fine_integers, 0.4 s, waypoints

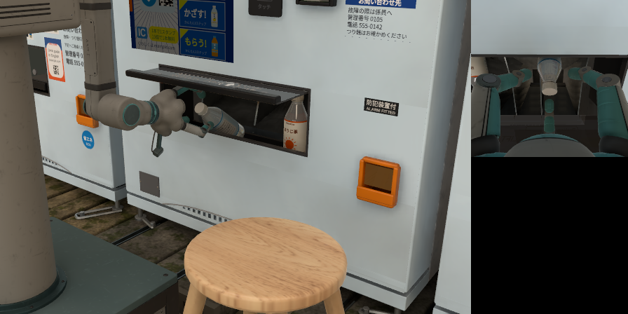R 616 34 132, 97 1 -23, 11 87 48, 82, tips 0 -50 178, 45 26 179, -45 25 179. Camera -498 -971 553, 74 58 -35, 62 -79 0
61578,3437,13199,4595,17556,3755,8228,0,-4982,17831,4502,2556,17916,-4463,2516,17950

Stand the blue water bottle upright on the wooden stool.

65930,3500,11756,4990,19169,3418,8540,0,-5082,17864,4517,2555,17909,-4760,2735,17853
